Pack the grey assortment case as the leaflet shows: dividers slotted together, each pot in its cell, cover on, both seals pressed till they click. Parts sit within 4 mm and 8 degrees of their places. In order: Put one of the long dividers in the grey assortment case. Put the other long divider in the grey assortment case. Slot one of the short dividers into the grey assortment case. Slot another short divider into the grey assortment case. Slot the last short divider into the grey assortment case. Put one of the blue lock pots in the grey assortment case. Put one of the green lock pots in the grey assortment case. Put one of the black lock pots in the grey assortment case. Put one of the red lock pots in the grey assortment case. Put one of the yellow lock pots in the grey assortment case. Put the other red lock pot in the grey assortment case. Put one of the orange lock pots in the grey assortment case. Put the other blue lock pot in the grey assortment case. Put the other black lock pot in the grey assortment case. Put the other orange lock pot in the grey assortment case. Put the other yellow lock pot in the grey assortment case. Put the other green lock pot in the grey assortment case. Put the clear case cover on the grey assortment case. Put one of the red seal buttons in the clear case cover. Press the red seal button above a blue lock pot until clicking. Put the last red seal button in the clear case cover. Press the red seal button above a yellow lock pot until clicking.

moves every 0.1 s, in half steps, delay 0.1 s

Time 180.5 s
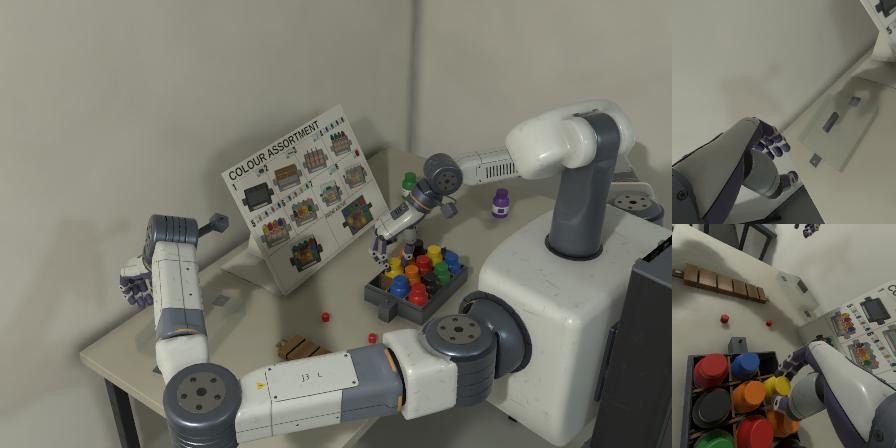C533 R525743588500600498402500479024t513525625i525563626m506565625r490543556l478542551e629685605 L417713520500600500568500427030t515476624i521431626m504431625r488430622l472428609e454679423

R500478500t501491500i500514499m500511500r500499502l500499501
R499470502t502491500i499513499m500511500r500500504l501497503
R502464516500504500500t502496500i499508499m500506500r500499504l500499504
R507456540500512500500r500498506l500499503
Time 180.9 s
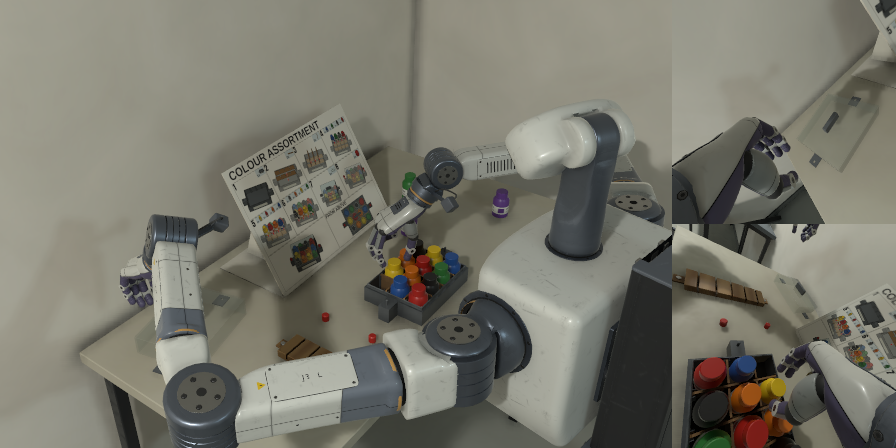C533 R525738589500600498402500479044t514517625i524576625m506576625r490542559l478540553e630684605 L417713520500600500568500427030t515476624i521431626m504431625r488430622l472428609e454679423

R512462570500522500500i500499500r500498505l500499506
R516476598501530498500t500501500r500500503
R520494614501536498500m501500500r500500502l501500504
R519500621500538500500r500500502
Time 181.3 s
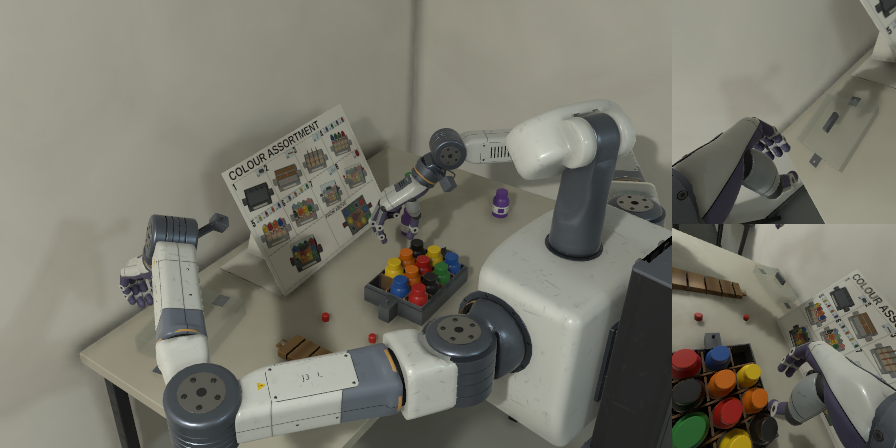C533 R528733605500600498400500497042t515518624i524575625m506576625r490541564l478539559e634682605 L417713520500600500568500427030t515476624i521431626m504431625r488430622l472428609e454679423

R519502621502538501500e512492498
R519500621502538501500
R520498619503538499500
R519500621503538499500
